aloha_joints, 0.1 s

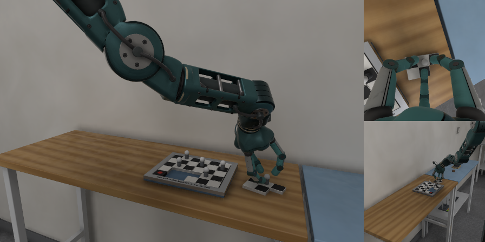R joints 72 34 44 46 -62 65, 323 -519 43, 12 -40 -91, -96 -29 0, 29, tips 0 -23 153, 20 11 153, -20 11 153. Torso joints 769. Camera -274 -293 328, 97 0 -24, 0 -100 1
[1.253, 0.600, 0.762, 0.808, -1.077, 1.138, 0.20, 0.000, -0.023, 0.153, 0.020, 0.011, 0.153, -0.020, 0.011, 0.153, 0.769]

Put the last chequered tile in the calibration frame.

[1.254, 0.624, 0.689, 0.829, -1.045, 1.096, 0.20, 0.000, -0.022, 0.152, 0.020, 0.012, 0.152, -0.020, 0.012, 0.153, 0.769]
